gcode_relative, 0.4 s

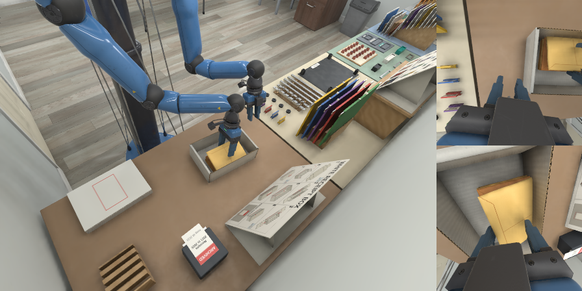R 499 63 83, 15 -25 -96, 95 -24 21, 65. L 485 262 132, 28 -11 -95, -36 -93 0, 28. Base. Camera 833 -425 914, -36 46 -81, 72 69 7

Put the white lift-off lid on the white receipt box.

T1 G91 G1 X-2.1 Y-0.3 Z-12.5 A0.5 B1.2 C0.0 S75.6
